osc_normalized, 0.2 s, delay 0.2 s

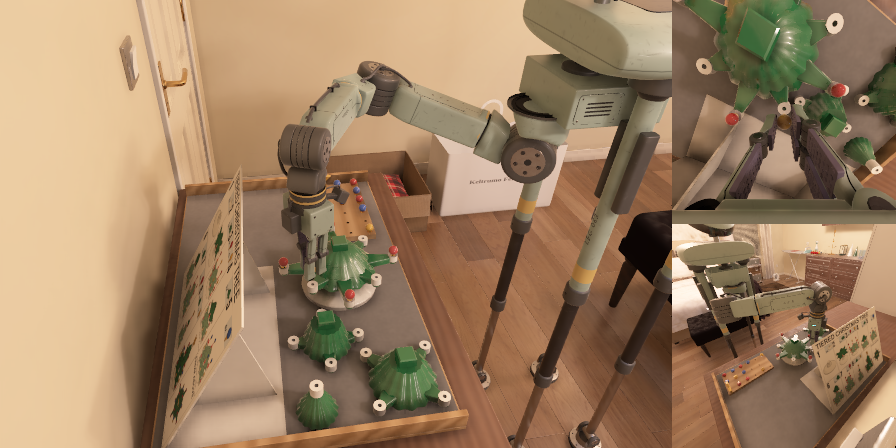R 726 175 131, 0 0 -100, -49 87 0, 17. Base. Camera 798 901 756, -13 -80 -59, -99 16 0

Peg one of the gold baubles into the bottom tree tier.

[-0.002, -0.001, -0.053, 0.000, 0.000, 0.000, 0.81, 0.000, 0.000, 0.000]
